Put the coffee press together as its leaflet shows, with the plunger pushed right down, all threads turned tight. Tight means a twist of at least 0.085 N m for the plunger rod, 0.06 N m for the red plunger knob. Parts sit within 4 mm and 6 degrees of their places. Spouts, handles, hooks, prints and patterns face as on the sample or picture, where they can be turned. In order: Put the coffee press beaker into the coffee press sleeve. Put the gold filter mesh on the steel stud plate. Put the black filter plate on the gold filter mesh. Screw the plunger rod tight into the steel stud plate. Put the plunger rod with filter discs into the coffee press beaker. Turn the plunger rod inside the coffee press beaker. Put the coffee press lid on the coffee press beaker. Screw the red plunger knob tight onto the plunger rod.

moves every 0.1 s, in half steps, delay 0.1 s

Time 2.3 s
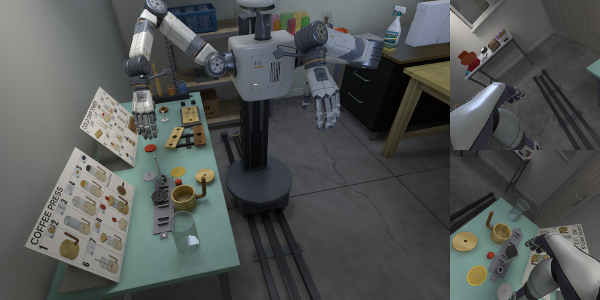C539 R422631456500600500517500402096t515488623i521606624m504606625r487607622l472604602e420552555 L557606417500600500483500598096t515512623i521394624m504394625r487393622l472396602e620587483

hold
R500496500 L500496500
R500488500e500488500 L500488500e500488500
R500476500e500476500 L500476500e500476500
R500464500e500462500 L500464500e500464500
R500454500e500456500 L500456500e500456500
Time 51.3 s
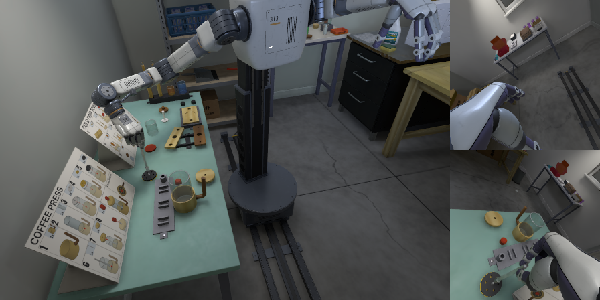C539 R404649451500600500579500438000t515537624i516555626m506545563r490543556l478542551e426607531 L599558409500600500458500591096t515512623i521394624m504394625r487393622l472396602e642539488

R490508508500492500500
R495502504500496500500
R499502502
hold
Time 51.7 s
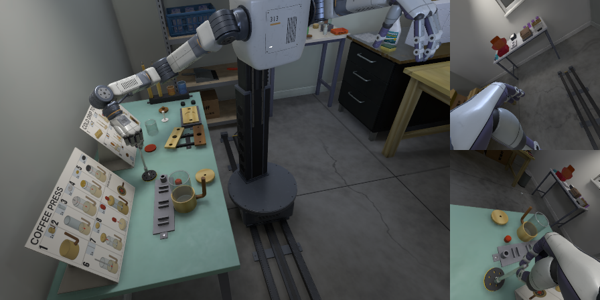C539 R402650453500600500582500442000t515537624i516555626m506545563r490543556l478542551e425606530 L599558409500600500458500591096t515512623i521394624m504394625r487393622l472396602e642539488

hold
R507506497
R511512495
R512514493
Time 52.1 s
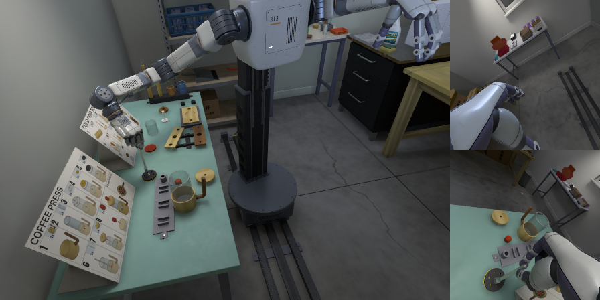C539 R403651452500600500582500442000t515537624i516556626m506545563r490543556l478542551e425606530 L599558409500600500458500591096t515512623i521394624m504394625r487393622l472396602e642539488

R506512494
R502512497
R501512498
R501510498
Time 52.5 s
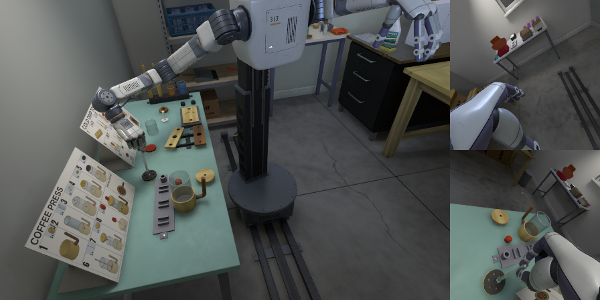C539 R404654452500600500582500442000t515537624i516556626m506545563r490543556l478542551e426608530 L599558409500600500458500591096t515512623i521394624m504394625r487393622l472396602e642539488

R500508500
R492508504
R487508508
R487510508
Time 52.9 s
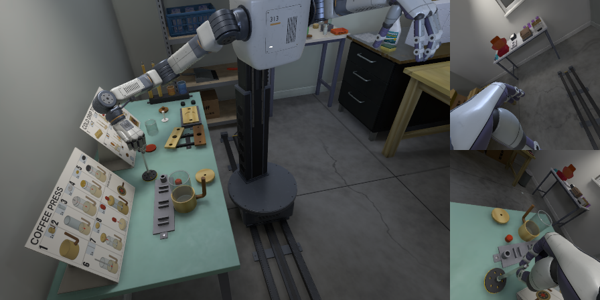C539 R403655452500600500582500442000t515537624i516555626m506545563r490543556l478542551e426608529 L599558409500600500458500591096t515512623i521394624m504394625r487393622l472396602e642539488

hold
hold
hold
R499508502502544501500t501514496i502485494
R499508502502590501500t502515495i503484493
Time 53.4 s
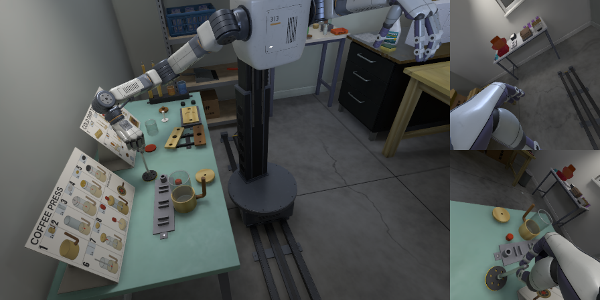C539 R402655452500600500582500442000t515537624i516555626m506545563r490543556l478542551e426608529 L600558409500600500458500591096t515512623i521394624m504394625r487393622l472396602e642539488

R499508504500618500500
R498508503500624500500
R499508502500622500500e581550551
R499508502500624500500e586558530
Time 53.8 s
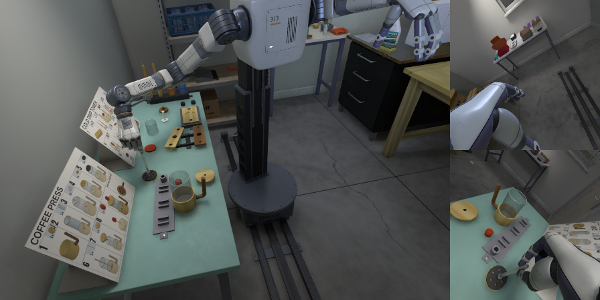C539 R402655453500600501528501404000t514537624i519554625m506545563r490543556l478542551e437615542 L600558409500600500458500591096t515512623i521394624m504394625r487393622l472396602e642539488

R500508500499622502500e587568502
R500508500499622502500t508515495i500486494e585574472
R500508500500624500500e585580441
R499508502500624500500e578576415
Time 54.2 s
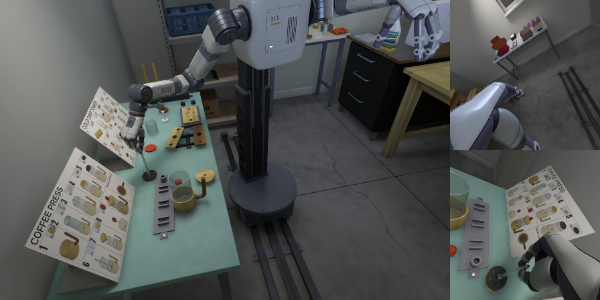C539 R402656453500600500449500414000t511538624i519554625m506545563r490543556l478542551e453627543 L599558409500600500458500591096t515512623i521394624m504394625r487393622l472396602e642539488

R499508502500622500500
R500508500502622501500t510516495
R500508500503624499500
R500508500503624499500e528520367
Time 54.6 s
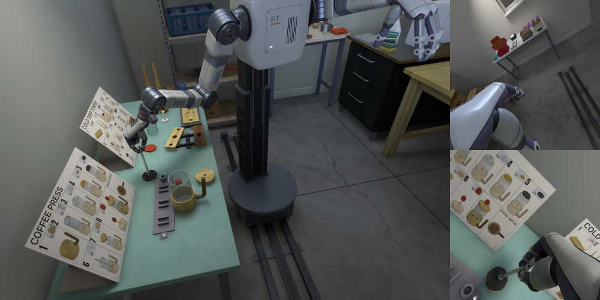C539 R402656453500600499402500479000t512537624i518554625m506545563r490543556l478542551e466640524 L600558409500600500458500591096t515512623i521394624m504394625r487393622l472396602e642539488

R501508498500622500500e531508355
R500508500502624501500e555496326
R501508498501624498500t509516494i501487495e570474295
R502508497502622497500e561442291
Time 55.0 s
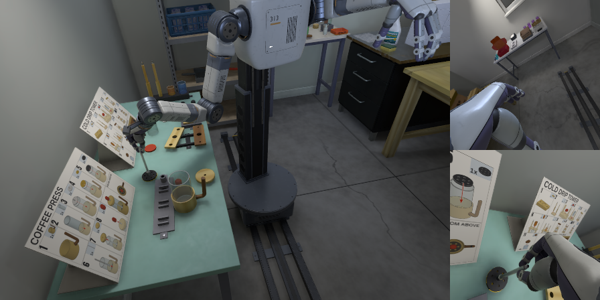C539 R402656453499600498419500558000t514537624i518554625m506545563r490543556l478542551e473643495 L599558409500600500458500591096t515512623i521394624m504394625r487393622l472396602e642539488

R504508498501622498500e538412300
R501508498503624499500e507384318
R501508498504622498500e476364343
R501508498502614497500t504516495e452362380
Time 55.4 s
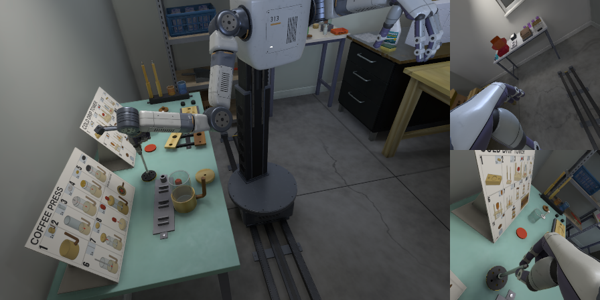C539 R402656453499600498488501599000t517537624i516555625m506545563r490543556l478542551e481628456 L600558409500600500458500591096t515512623i521394624m504394625r487393622l472396602e642539488

R503508499501576498500e458404429
R501508498503534499500e480458475
Rt500515494
hold
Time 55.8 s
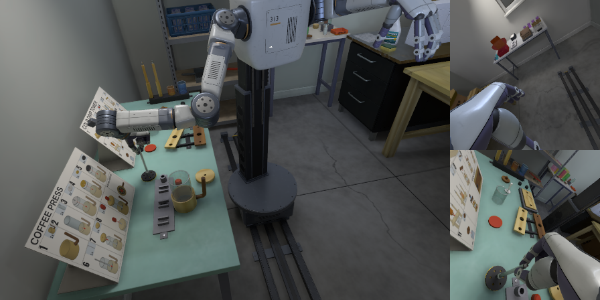C539 R402656453500600500540500592000t520537624i516555625m506545563r490543556l478542551e475609440 L599558409500600500458500591096t515512623i521394624m504394625r487393622l472396602e642539488

hold
R499504502t500508498i501493498
R499500502t500500501i500500501e503488492
R500498500t501498500i500502500e503482488
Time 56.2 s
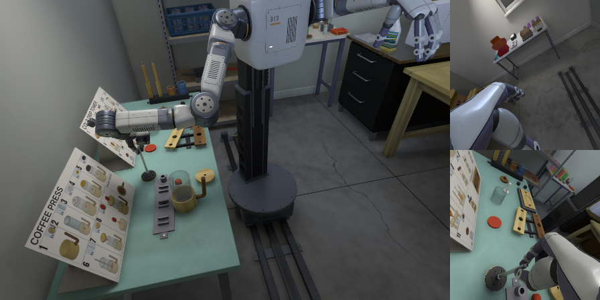C539 R402656453500600500540500592000t520537624i516555626m506545563r490543556l478542551e474608440 L599558409500600500458500591096t515512623i521394624m504394625r487393622l472396602e642539488

R500496500498492499500t501496499i500504499e509476482
R500498500500456500500t499494500i499507499m500500502r500499502l500499501e541488481
R500498500500416500500t497495500i499507499m500497504r500500504l500500503
R503498499500392500500t496497500i499504500m500500505r500499504l500499504
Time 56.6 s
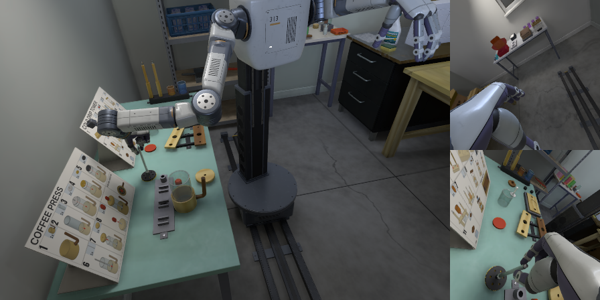C539 R402655453500600500523500597006t520532624i516561625m507545564r490542557l478541552e477605437 L599558409500600500458500591096t515512623i521394624m504394625r487393622l472396602e642539488

R503498499500386500500m500498505r500497504l501497504
R503500499502384501500t498500500m500500507r500498504l501498505
R500500500501384503500r500499505
R500500500501386503500
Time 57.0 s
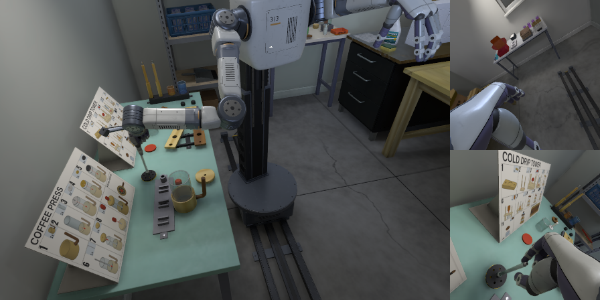C539 R402655452501600500449501586008t516530624i515564625m507543571r490540563l479539557e496614441 L599558409500600500458500591096t515512623i521394624m504394625r487393622l472396602e642539488

R500500500500386500500m500501502l500500502
R502500501500386500500r500500501
R499500502500386500500t499500500e504564574
R499500502500386500500
